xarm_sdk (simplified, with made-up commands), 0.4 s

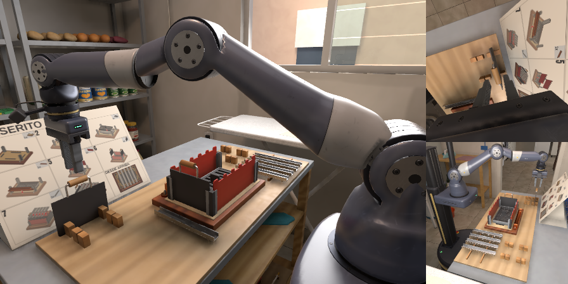R 694 193 179, 1 -1 -100, 100 0 1, 30. Base. Camera 77 462 427, 56 -77 -31, -81 -59 -1
arm.set_servo_cartesian([694.4, 192.9, 179.2, 179.6, 0.3, 90.3])
arm.set_gripper_position(234)
base.move(0.0, 0.0, 0.0)

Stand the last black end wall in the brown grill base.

arm.set_servo_cartesian([693.3, 192.6, 148.4, 179.7, 0.4, 90.2])
arm.set_gripper_position(338)
base.move(0.0, -0.2, 0.0)
